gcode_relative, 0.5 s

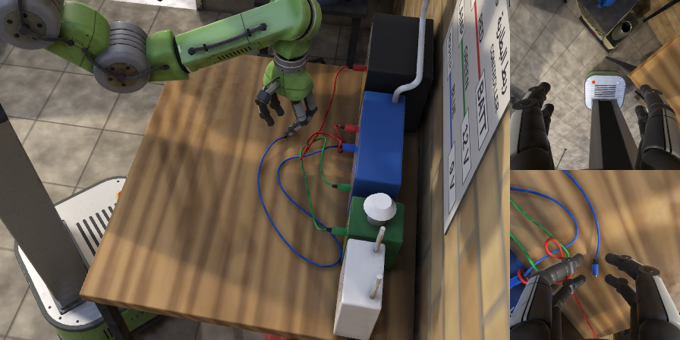R 408 -378 62, -5 -2 -100, -35 94 0, 30, tips 19 -23 147, 18 23 146, -18 23 147, -18 -23 147. L 370 117 138, 0 0 -100, 0 -100 0, 126, tips 18 74 147, 18 -74 147, -18 -74 147, -18 74 147. Base. Camera -70 -1006 934, 33 51 -80, 83 -56 -1

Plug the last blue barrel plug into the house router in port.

T1 G91 G1 X-0.9 Y1.3 Z-28.6 A-0.3 B-0.1 C-3.9 S14.4
T1 M100 (thumb) 0.0 10.4 -2.8
T1 M100 (index) 0.0 -12.2 -3.8
T1 M100 (middle) 0.0 -13.2 -3.0
T1 M100 (ring) 0.0 13.6 -3.0
